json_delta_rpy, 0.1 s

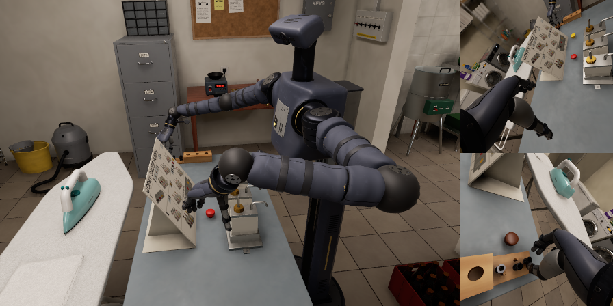R 576 -504 61, 0 0 -100, 65 76 0, 26, tips 15 26 124, 24 67 126, 6 67 126, -10 40 67, -22 39 60. L 419 380 312, 0 0 -100, -57 82 0, 96, tips 15 12 123, 21 -106 124, 4 -106 125, -13 -107 122, -28 -104 102. Base. Camera 465 991 807, -14 -88 -46, -99 16 -2

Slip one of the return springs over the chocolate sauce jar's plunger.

{"right": {"position": {"x": 0.6, "y": -0.8, "z": -6.3}}}
